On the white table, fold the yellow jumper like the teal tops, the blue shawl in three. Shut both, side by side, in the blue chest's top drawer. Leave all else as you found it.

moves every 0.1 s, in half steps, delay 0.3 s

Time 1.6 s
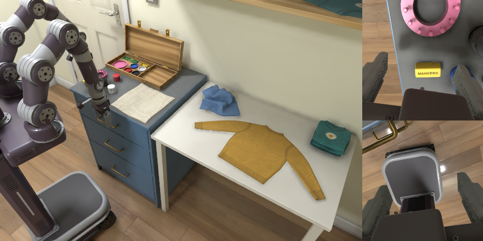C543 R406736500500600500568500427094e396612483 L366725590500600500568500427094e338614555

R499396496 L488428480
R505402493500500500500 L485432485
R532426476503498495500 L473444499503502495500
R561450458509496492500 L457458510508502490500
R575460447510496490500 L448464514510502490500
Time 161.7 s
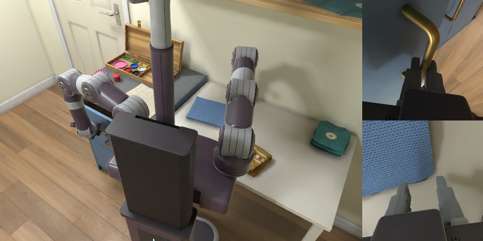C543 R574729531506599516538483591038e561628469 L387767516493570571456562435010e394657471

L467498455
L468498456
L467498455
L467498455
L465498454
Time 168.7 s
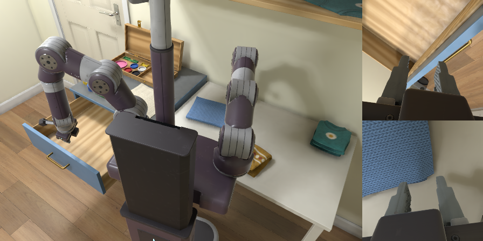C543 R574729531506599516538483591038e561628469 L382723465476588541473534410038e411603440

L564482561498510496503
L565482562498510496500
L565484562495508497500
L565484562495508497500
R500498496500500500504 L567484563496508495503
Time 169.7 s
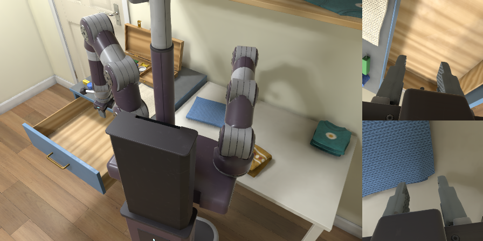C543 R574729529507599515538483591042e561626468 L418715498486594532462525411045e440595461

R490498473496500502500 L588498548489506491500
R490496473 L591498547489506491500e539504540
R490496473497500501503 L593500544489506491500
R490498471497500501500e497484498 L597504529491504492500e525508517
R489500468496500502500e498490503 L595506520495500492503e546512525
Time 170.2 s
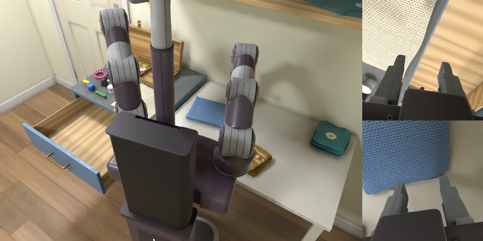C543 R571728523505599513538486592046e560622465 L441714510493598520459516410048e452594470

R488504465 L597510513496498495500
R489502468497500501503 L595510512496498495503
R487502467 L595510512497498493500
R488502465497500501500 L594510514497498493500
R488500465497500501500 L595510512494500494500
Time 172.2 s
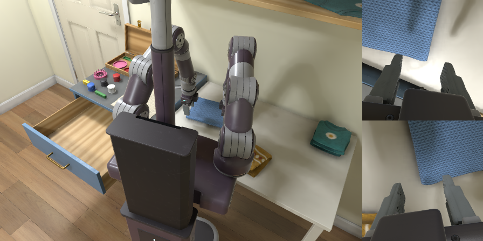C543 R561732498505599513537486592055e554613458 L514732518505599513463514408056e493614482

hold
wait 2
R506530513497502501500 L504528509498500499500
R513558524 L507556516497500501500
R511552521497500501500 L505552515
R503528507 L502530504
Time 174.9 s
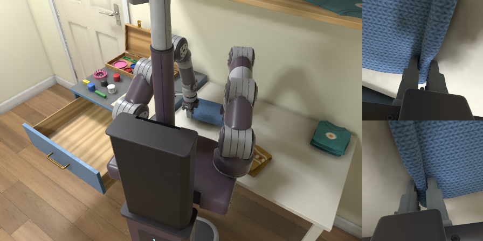C543 R564746504505599511538488592015e557627467 L516747523504599511463512408015e496628490

R503510507498500499494 L501512505499500502494
R503510507497500501494 L501512505497500501494
L501512505497500501494
L500512504500500500494
hold
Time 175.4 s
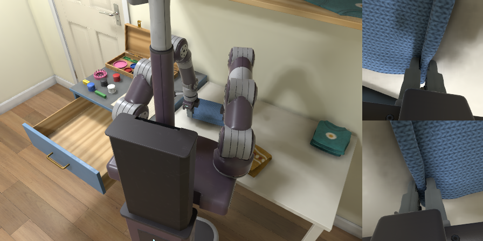C543 R564746505504599510538489592012e558628468 L517747524504599510462511408011e496628491

hold
L499512502499500502500
hold
hold
R503494507 L500494507
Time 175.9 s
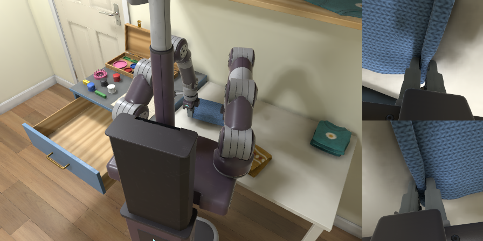C543 R564746506504599510538489592012e558628468 L517747524505599510462511408011e496628491

R506476510 L503476511
R506466510 L505466512
R503458507 L504458509
R503456507 L502456508
R503458507 L502456508
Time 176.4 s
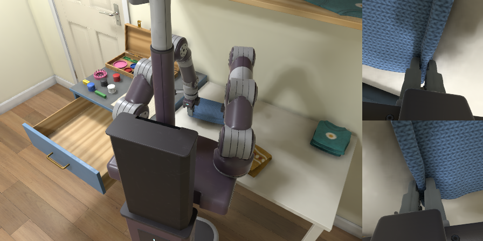C543 R565743508504599509538490592011e558625466 L518744526504599510462510408010e496626490

R504458509 L504458509
R504462509 L504460509
R503476507 L501476505
hold
hold
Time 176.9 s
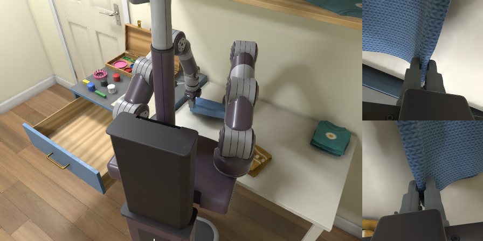C543 R566732510504599510538490592011e558618463 L519732529504599510462511408010e494619487

R499500497
hold
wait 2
R499500497
hold
hold
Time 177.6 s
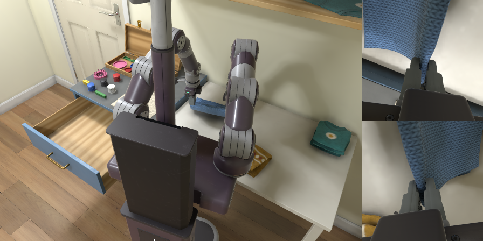C543 R567730511504599509538490592011e558618463 L519730529504599510462510408010e493618487

hold
R502478501503500499500 L501478503
R501460505 L503458507503500499500
R503452507 L503452507
R503452507501500498500 L502454508
R504452509 L504454509501500498500
R502454508503500499500 L504454509503500499500
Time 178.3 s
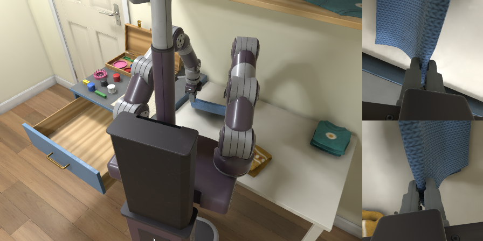C543 R567724512504599511538489592011e558614460 L520724531504599511462512408010e492614485

R503454507 L504452509503500499500
R502454504503500499500 L502452504
R497452493 L497452493503500499500
R492452479502500497500 L492452482503500499500
R490450473504500498500 L490450473503500499500
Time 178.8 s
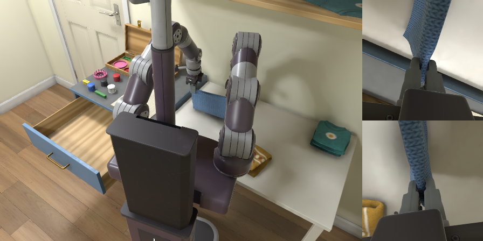C543 R568711514505599513538486592011e557607455 L521711533505599513462514408010e490608481

R490450473 L490450471503500499500
R490450473501500498500 L490450473
R491454476501500498500 L491454476500500500500
R493472484 L493470484
R497490493 L497490493500500500500
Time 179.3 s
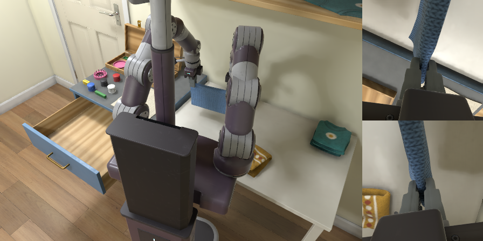C543 R566698508507599516537483591011e554597445 L518698527506599516463517409010e485598472

hold
L500500500
hold
hold
L499496497
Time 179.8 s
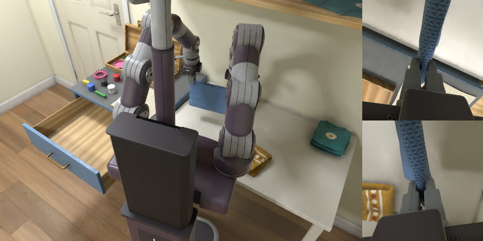C543 R565694506507599515537483591011e554595442 L518694526506599516462517409010e483596469

R499496497 L499496497
hold
L499498497
hold
hold
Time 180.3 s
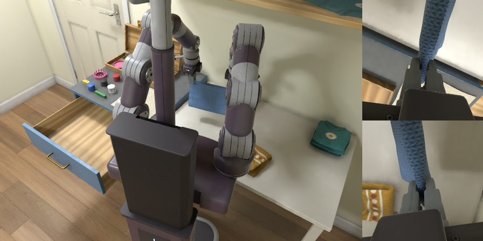C543 R565694506507599516537483591011e554595442 L518694526506599516463517409010e483596469

hold
hold
hold
hold
hold
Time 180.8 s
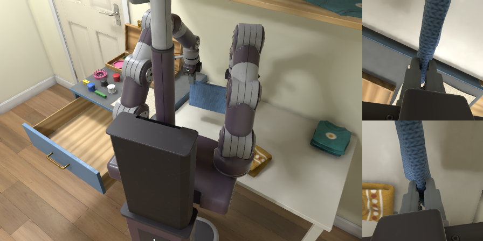C543 R565694506507599516537483591011e554595442 L518694526506599516463517409010e483596469

hold
hold
hold
hold
B496501498
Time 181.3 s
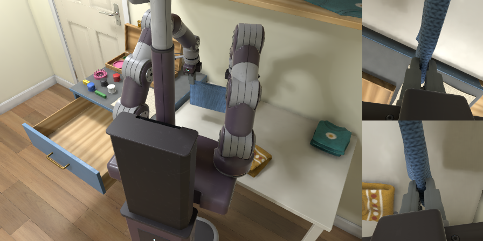C543 R565694506507599516537483591011e554595442 L518694526506599516463517409010e483596469

B487503495
B475505491
R495494493503500499500 L496494491503500499500 B465507487
B456509484
B448511480
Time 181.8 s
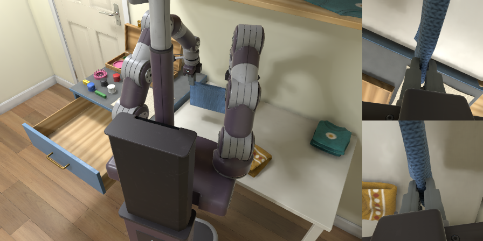C543 R564694501507599515539484591011e551595435 L517694521506599515461516409010e481596464

B442512478
B438513477
B437514476
B437514476
B438513477
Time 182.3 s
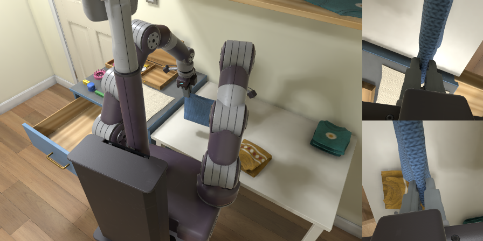C543 R555694470508598516545483587011e538595407 L510694494508598516454517413010e470596440

B442512478
B449511481
B456509484
L499500502 B465507487
B475505490
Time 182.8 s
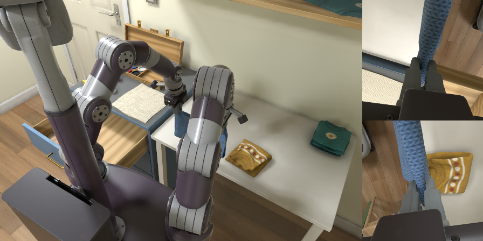C543 R542694437509598515553482583011e520595376 L499694464509598515447518417010e456596415

B486503494
B495504498
B498512500
B495525501
B491538500
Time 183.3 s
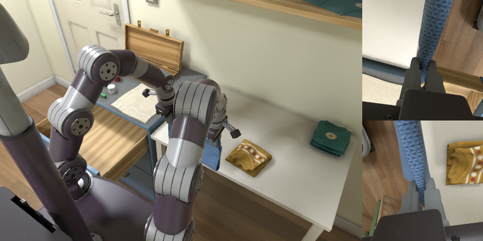C543 R536694426510598515555482581011e512595365 L494694454510598515445518419010e449596406

B488548500
B487555500
B486557500
B487555499
B488549499
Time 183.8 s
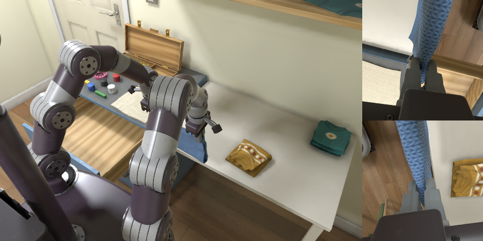C543 R515693433510598515555482582011e491595372 L473694462510598515445518419010e428596413

B490540500
B493528500
B497514500
B500506500
B501508500
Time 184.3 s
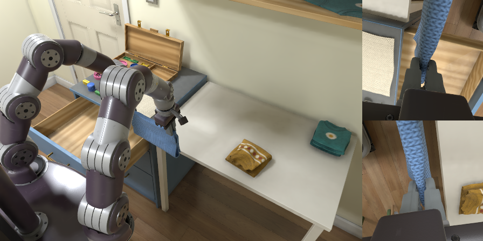C543 R491694441510598514555482581011e468595380 L449694470510598514445518419010e405596421

B501516500
B501525500
B501533500
B502540500
B503546500
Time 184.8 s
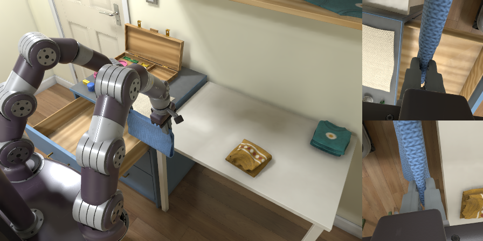C543 R486694445509598515555482581011e461595384 L444694473509598515444517419010e398596425

B503552500
B503557500
B503562500
B503566500
B503568501
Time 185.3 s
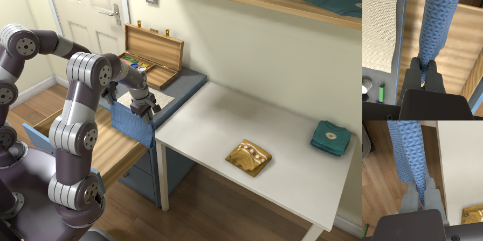C543 R464694460510598515555483581011e440595399 L422694489509598515444517419010e377596441

B503569501
B504570500
B504570500
B503569500
B503565500
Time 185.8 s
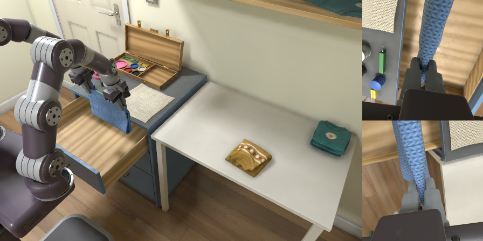C543 R433694482510598515555482582011e409595421 L391694510510598515445518419010e346596462

B503562500
B503557500
B503552500
B503548500
B502541500
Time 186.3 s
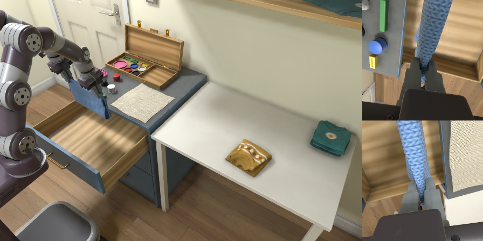C543 R404694502510598514555482582011e380595441 L361694531510598514445518419010e317596482

B502534500
B501526501
B501518500
B500510500
hold
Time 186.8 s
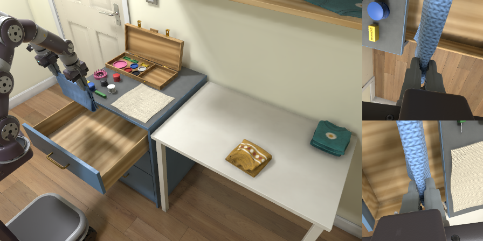C543 R386694515510598514555482582011e363595453 L344694543510598514445518418010e299596494

hold
hold
hold
hold
hold
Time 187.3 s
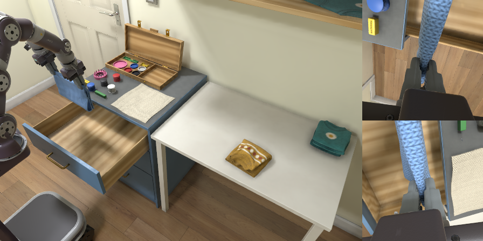C543 R385694515510598515555482582011e360595454 L342694544510598515445518419010e297596495

E492501
E470503
E437506
E404509
E379512
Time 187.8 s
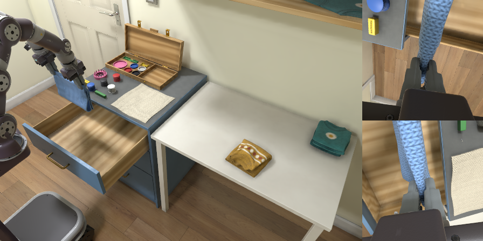C543 R385694515510598515555482582011e360595454 L342694544510598515445518419010e297596495

E371513
E377513
E399510
E433507
hold
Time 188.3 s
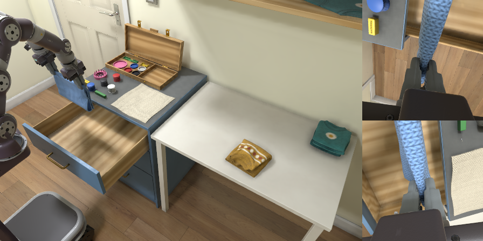C543 R385694515510598515555482582011e360595454 L342694544510598515445517419010e297596495

hold
hold
hold
hold
hold
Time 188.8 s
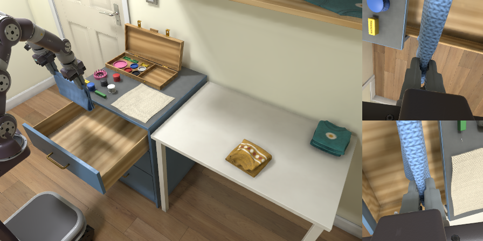C543 R385694515510598515555482582011e360595454 L342694544510598515445518419010e297596495

hold
hold
hold
R499500498 L499500498
R499508498e501512502 L499508498e501512502
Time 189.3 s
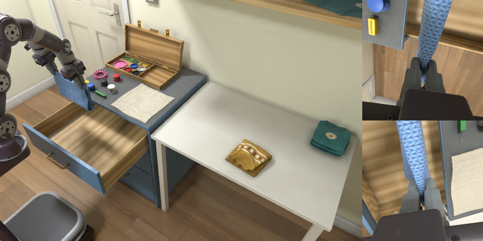C543 R385694515510598515555482582011e360595454 L342694544510598515445517419010e297596495

R499522498e500526500 L499522498e500526500
R499536498e501540502 L499536498e501540502
R499546498e502544503 L499546498e502544503
R499550498e501546506 L499550498e505546504
R499544498e502542503 L499542498e501542502
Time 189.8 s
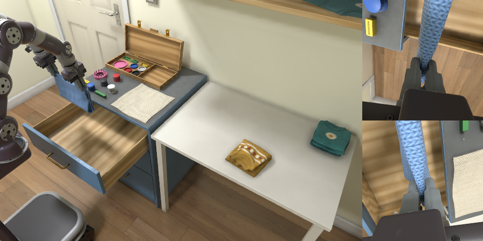C543 R385699516510598515555482582011e361600455 L342699544510598515445517419010e297601496

R499540498e501542502 L499540498e501542502
R499536498e500542500 L499538498e501542502
R499536498e500542500 L499538498e500542500
R499540498e501542502 L499540498e500542500
R499540498e501542502 L499538498e500542500
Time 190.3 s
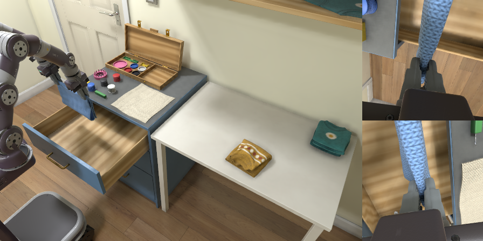C543 R385712516510598515555482582011e361612455 L342712544510598515445518419010e298613496

R499534498e499540498 L499532498e499540498
R499520498e499532494 L499520498e496530498
hold
hold
hold
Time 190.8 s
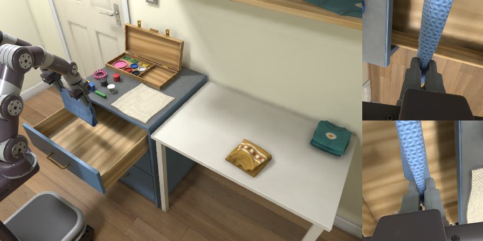C543 R385721516510598515555482582011e360622454 L342721544510598515445518419010e297623495

hold
L499500498
hold
R504508502 L502508503501500502500
R510526513498500501500 L509526515501500506500
R515538521 L516538526502500508500
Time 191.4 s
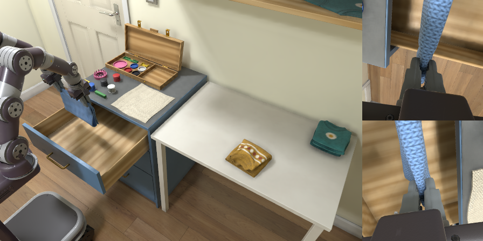C543 R385721516510598515555482582011e360623454 L342721544510598515445517419010e297623496

R516542523498502501500 L519542528503500510500
R515540521498502501500 L517540525503500510500
R515538521498502501500 L514538524504498507500
R510536517 L511536519503498505500
R503532505500500500500 L504532507502500503500
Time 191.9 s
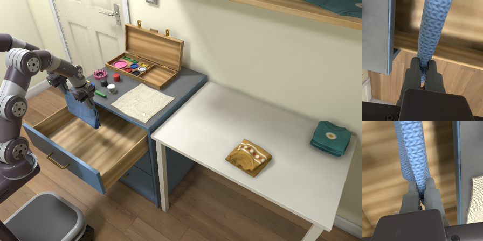C543 R388730520509599512556485582011e365630463 L346730549503599516444514419010e306632502

R498528497 L496530498
R496526493 L496528493
R494526490 L494526490500500500500
R489522486498500501500 L489522486498500501500
R486518480497500502500 L486518480497500502500
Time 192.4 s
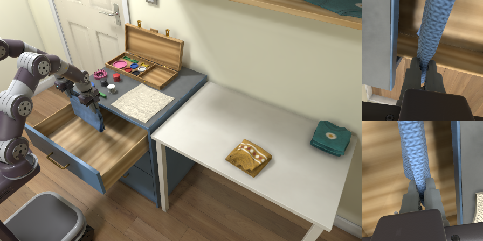C543 R390740523508599511556486582011e367636468 L348740552499598517444514419010e310638506

R487516478497500502500 L487516478497500502500
R487516478495500503500 L487516478495500503500
R485516479496500505500 L485516479495500503500
R485518479498500504500 L485518479497500502500
R486520476497500502500 L484520477497500502500
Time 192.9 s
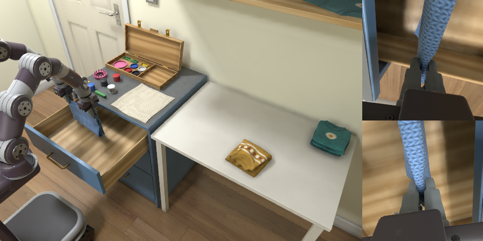C543 R387746518507599509556489582011e367637469 L345746548498599515444511418010e311640506

R484522474495500503500 L483522475495500503500
R483522475497500502500 L484524474495500503500
R486518480497500502500 L489518481
L492506491
hold
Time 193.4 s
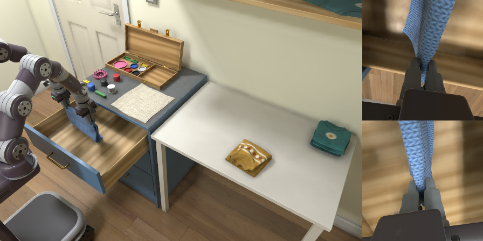C543 R383752513503600505557494582011e366639470 L341752542495599511443506418010e311641506

L499498498
hold
hold
hold
R500500500 L500500500
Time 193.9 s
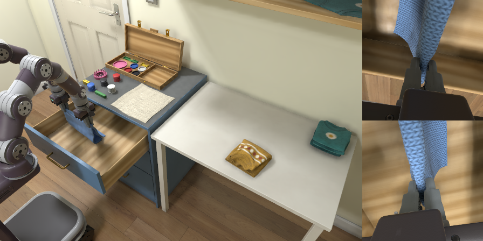C543 R381754511503600504557495582010e366639470 L340754540495599510443505418010e311641506

hold
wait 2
R490510487 L491510489
R483524475 L484524477
R481528472 L481530472
R481528472 L482528471
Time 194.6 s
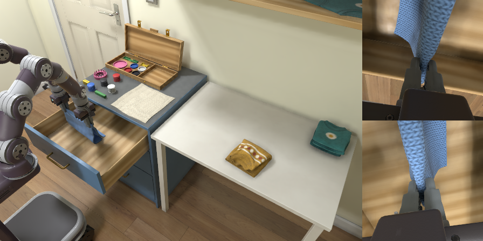C543 R380756509503600504557495582010e366640470 L339756539495599510443505418010e312642506

R482526474 L482528471
R482526471 L482526474
R483526473 L483526475
R483526475 L486526476
R484526477 L486526476
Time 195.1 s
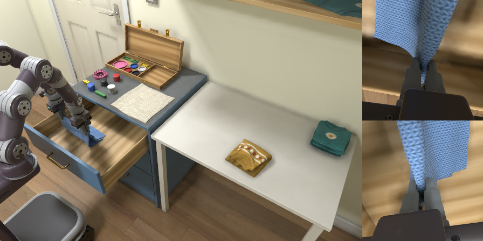C543 R376763503503600504557495582010e365643472 L334763532495599510443505418010e313644505

R486526476 L484526477
R484524477 L483524475
R484524477 L484524477
R487520482 L487520482
R491516485 L491516485
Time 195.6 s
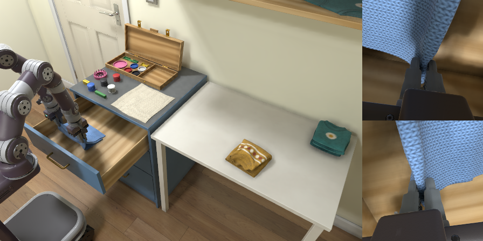C543 R372771497503600504557495582010e364647474 L330771526495599510443505418010e314648505

R492514486 L492514486
R492514486 L492514486
R492514486 L490514487
R493514488 L491512489
R495508491 L495506491
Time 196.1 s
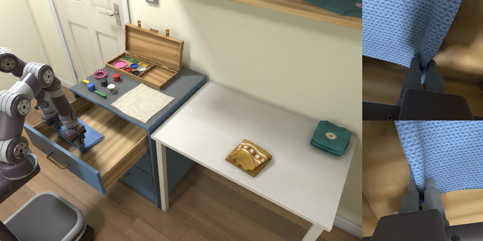C543 R369776493503600504557495582010e363651474 L327776522495599510443505418010e315652504

hold
L499500498
hold
R499498498500500500510 L499498498501500502510
R499498498500500500504 L499498498501500502505
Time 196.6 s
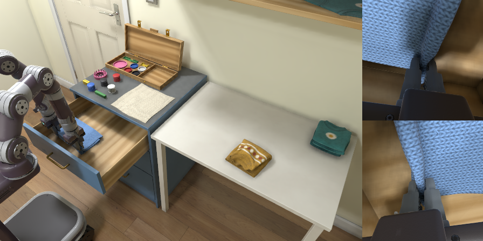C543 R368778491503600504557495582010e362653474 L326778521495599510443505418010e315654503

R498498497500500500515 L498496497500500500510
R498496497
R497494495 L496494498500500500515
R496486493 L496488493
R495480491 L495480491
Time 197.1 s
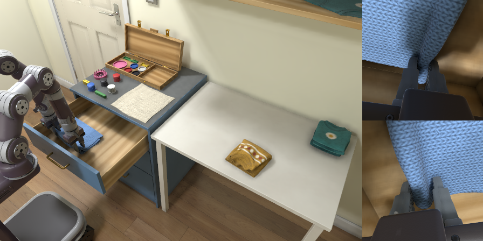C543 R368778491503600504557495582029e362652473 L326778521494599510443505418030e314653503

R495476491 L494476490
R494472494500500500506 L496472493500500500505
R501460502 L502458503499500498500
R508446514500500500508 L507446512497500495504
R511440519 L510440517497500495500
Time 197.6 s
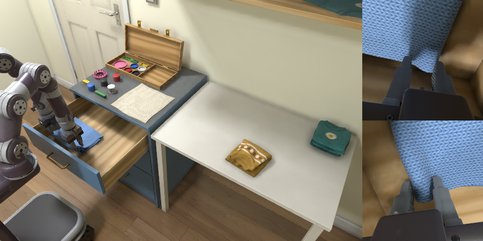C543 R367772490503600504557495582032e361647471 L325772519494599510443505418036e313648501

R513438518500500500504 L511438519495500496504
R513438518 L510440517495500496500
R512442516 L512444516497500495500
R506466510 L508464509
R502488503
